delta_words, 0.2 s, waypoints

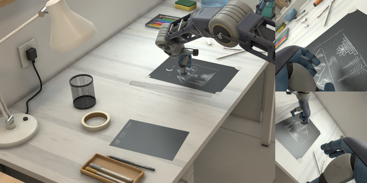R 411 634 1450, 0 100 0, -85 0 53, 81, tips 13 -10 103, 18 89 104, 3 90 105, -11 90 102. L 126 836 1477, 12 99 -4, -33 0 -94, 27, tips 12 -12 91, 13 -67 92, 5 -37 63, -8 -34 55. Camera 876, -4 52 85, 100 7 0

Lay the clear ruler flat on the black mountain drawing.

R right 0 tipaway 0 L left 15 up 1 near 27 cw 2 open 2t500502500i500499500m500500500r500500501
